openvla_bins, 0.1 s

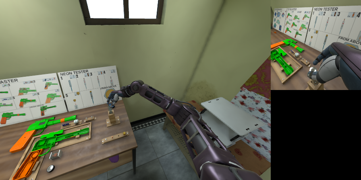R -151 83 529, -53 85 5, -66 -45 60, 9, tips 12 24 104, 12 55 105, 6 37 61, -8 34 54, -18 33 49. Base. Camera 561, 0 -80 -61

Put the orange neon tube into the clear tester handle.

128 125 126 128 128 128 23 128 128 128 128 128 128 128 128 129 128 128 128 128 128 128 128 128 128
